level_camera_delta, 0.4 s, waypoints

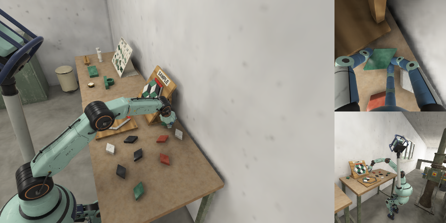R 48 831 898, 21 89 40, 82 6 -57, 32, tips 0 -52 148, 7 6 147, -9 6 147. Base. Camera 871, 2 63 77, 100 -3 0

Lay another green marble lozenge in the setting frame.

R469449478490466483485t500510500i499494498m501495498 B500500500
